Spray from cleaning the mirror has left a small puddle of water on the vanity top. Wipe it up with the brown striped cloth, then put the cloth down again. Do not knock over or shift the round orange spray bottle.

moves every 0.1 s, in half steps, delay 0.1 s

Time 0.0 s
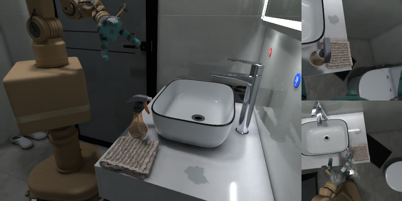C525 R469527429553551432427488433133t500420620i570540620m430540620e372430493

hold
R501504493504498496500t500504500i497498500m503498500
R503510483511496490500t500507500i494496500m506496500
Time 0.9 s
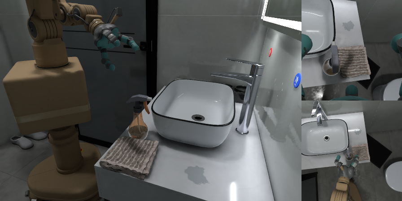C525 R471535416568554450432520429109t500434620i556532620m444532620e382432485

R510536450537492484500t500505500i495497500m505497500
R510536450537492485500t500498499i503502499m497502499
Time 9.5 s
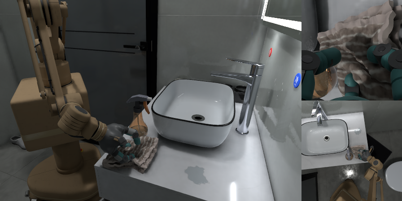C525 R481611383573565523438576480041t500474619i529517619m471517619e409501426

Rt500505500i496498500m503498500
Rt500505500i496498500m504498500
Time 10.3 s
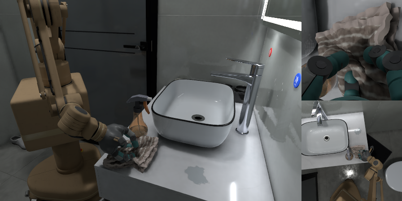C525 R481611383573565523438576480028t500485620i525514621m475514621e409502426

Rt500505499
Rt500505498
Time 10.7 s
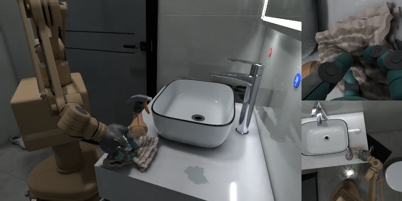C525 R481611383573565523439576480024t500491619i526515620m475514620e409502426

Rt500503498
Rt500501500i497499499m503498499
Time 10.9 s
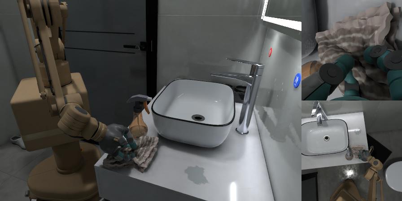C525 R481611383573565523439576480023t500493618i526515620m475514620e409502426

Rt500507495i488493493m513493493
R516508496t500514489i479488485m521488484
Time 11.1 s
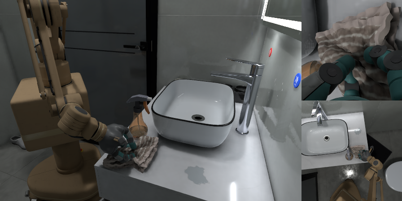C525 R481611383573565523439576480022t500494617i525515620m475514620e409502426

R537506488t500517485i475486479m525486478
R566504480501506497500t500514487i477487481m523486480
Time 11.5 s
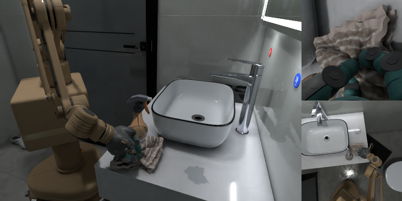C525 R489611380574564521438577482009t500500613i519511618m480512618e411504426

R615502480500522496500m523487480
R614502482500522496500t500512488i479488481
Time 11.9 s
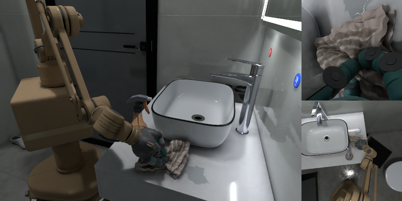C525 R512611375577562511438578491009t500501613i519511618m480511618e420510429

R582500481500516496500i479488480
R571500480500512496500
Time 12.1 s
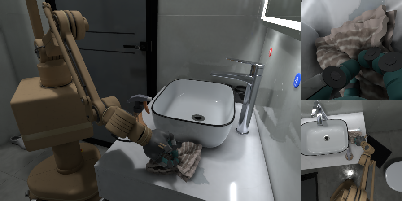C525 R519611374578562508438579494009t500501613i519511618m480511618e424514430

R565502478
R562502477
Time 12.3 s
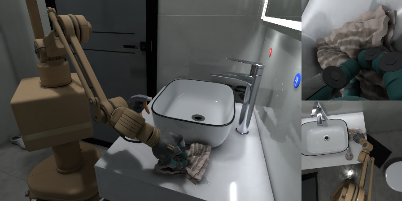C525 R527611372579561505439579497009t500501612i519511618m481511618e427517431

R561502474
R553502467
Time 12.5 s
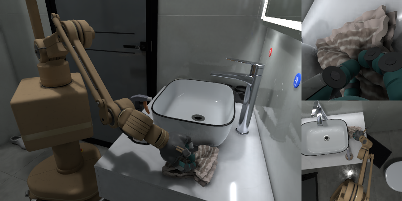C525 R533611369579561504439579497009t500501612i519511618m481511618e429522431

R543502456
R514502457
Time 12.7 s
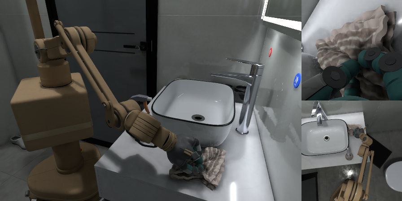C525 R538611366579561505439579497009t500501612i519511618m481511618e431527430

R480502465
R452504481
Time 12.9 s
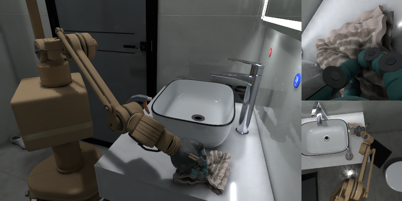C525 R539611362579561505439579497009t500501613i519511618m481511618e431532429

R441504499
R442504518
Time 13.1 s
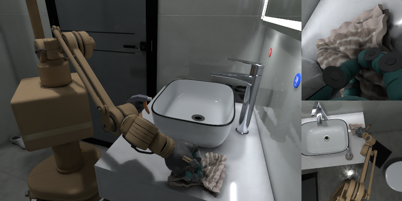C525 R534611360580560504440580497009t500501613i519511618m481511618e429531428

R446506530500502500500
R466506540
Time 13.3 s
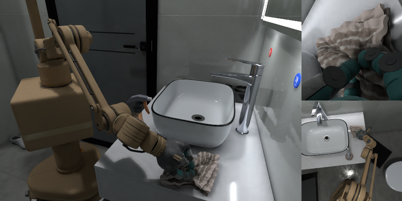C525 R528611362580560504440580497009t500501613i519511618m481511618e427526427

R496504545
R528504537
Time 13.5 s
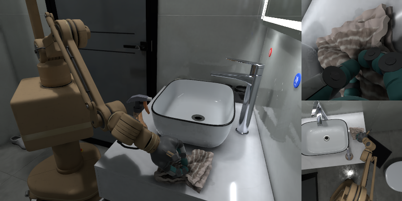C525 R525611366580560503440580497009t500501613i519511618m481511618e426521428

R549504518
R561504496
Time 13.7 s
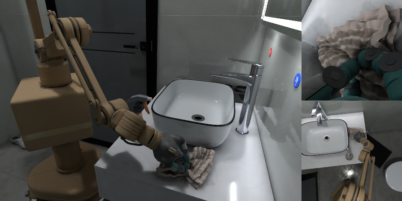C525 R528611369580560503440580497009t500501613i519511618m481511618e427519430

R562504480
R551502468
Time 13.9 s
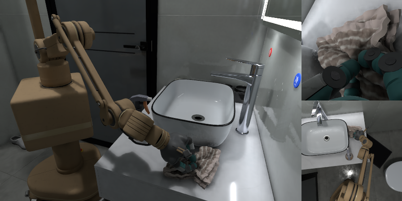C525 R534611368579561504439580497009t500501613i519511618m481511618e429523431

R536502455
R505504457
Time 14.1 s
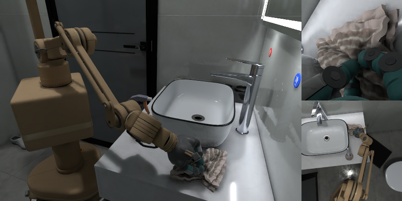C525 R539611365579561504439579497009t500501613i519511618m481511618e431528430

R471504470
R446504487
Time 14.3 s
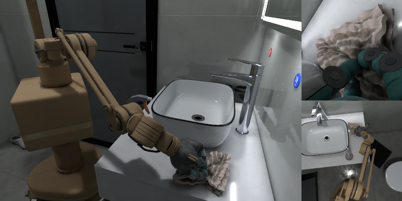C525 R539611361579561504439580497009t500501613i518511618m481511618e431533429

R438506502
R437506514i479488480
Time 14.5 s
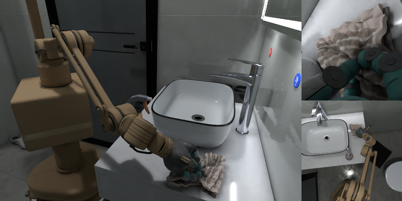C525 R533611360580560504440580497009t500501613i518511618m481511618e429530428

R438506520
R438506523501496502500
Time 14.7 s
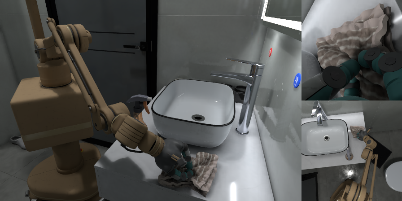C525 R527611362580560503440580497009t500501613i518511618m481511618e426525427

R436506528501492502500
R425506534501486502500
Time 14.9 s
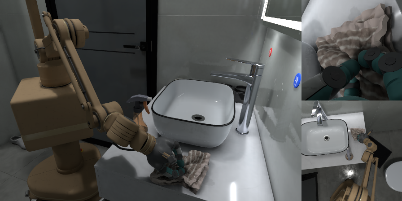C525 R520611364580560505440580496009t500501613i518511618m481511618e424520427

R415506541500484504500
R405506546501480506500
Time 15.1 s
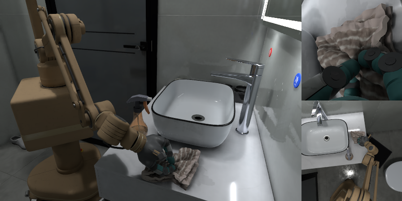C525 R513611368579561509440580493009t500501613i518511618m481511618e422516427

R399506549501478506500m523487479
R404506544500478504500t500512488
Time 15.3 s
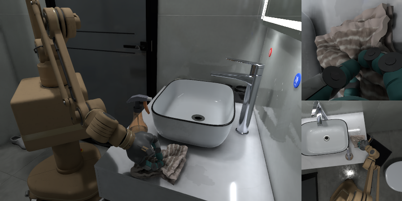C525 R503612372577562513439578489009t500501612i518511618m481511619e418512426

R414506539500482504500
R432504530500484504500
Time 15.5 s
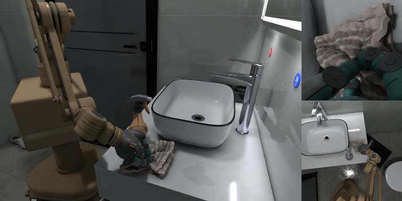C525 R493612377575563518439578484009t500501612i518511618m481511619e415508426

R450504521501488502500
R471506510501492502500
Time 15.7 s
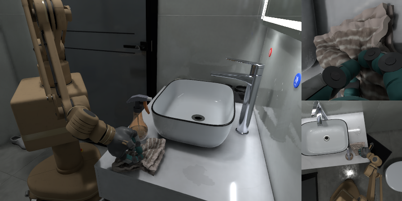C525 R487611379574564521439577481009t500501612i518511618m481511619e412505426

R487506505
hold
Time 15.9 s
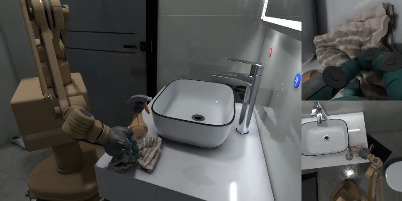C525 R485612380573564523439577481009t500501612i518511618m481511619e410504425

hold
R500504500
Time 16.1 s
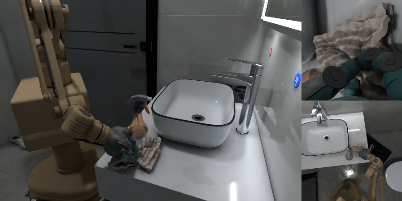C525 R484612380573564523439577480009t500501612i518511618m481511619e410504425

R500500500t500505495i484491486m518490485
R500496500t500487506i504502500m497501499
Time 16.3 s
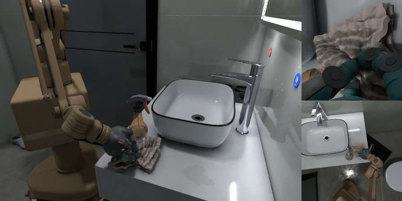C525 R484611380573564523439577480009t500501612i518511618m481511619e410504425

R500492500t500468511i527516503m473515502
R500486500t500450510i532518502m469518501
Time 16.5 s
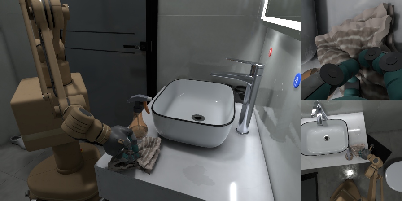C525 R484611380573564523439576480014t500496614i521512619m479512619e410504426

R500478500t500449502i536521498m465520498
R500472500t500464497i531518494m470518494
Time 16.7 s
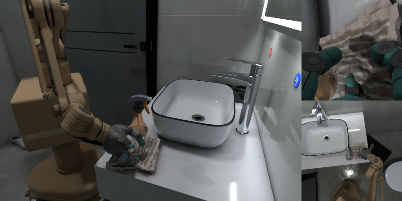C525 R484609380573564523439576480061t500465623i538522621m462522621e410503426

R500460500i524514493m476514493
R500450500i516509493m488507496
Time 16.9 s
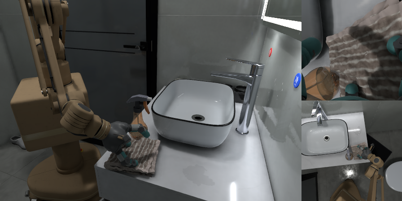C525 R484606380573565523439576480103t500443621i556532619m444532618e409501427

R497440499501500497500i499499501m502499502
R496436497502500495500i492495504m508495504
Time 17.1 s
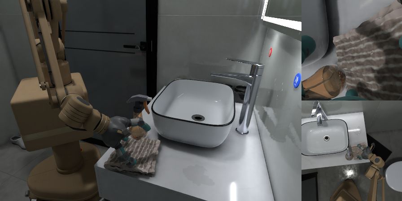C525 R484602380573565523439576480117t500439620i563537616m437536616e408497429

R490432494502500495500i490494504
R485430488502500495500m506497502
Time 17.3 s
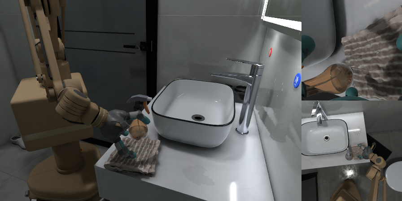C525 R484594380574563524440578481111t500438619i559534618m442534618e406493431

R477432480501500493500
R470436477503500492500i498499501
